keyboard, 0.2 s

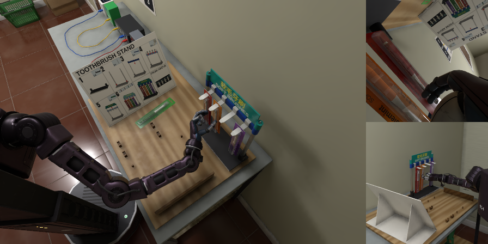R 81 694 434, 80 -24 56, -57 0 82, 42, tips 12 12 105, 20 67 105, 6 66 106, -9 34 51, -18 34 46. Base. Camera 893, -3 86 51, 100 4 0

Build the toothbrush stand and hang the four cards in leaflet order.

> a24 f1 s16 x1 index 0 -1 0 ring 0 -1 2 little -1 1 0
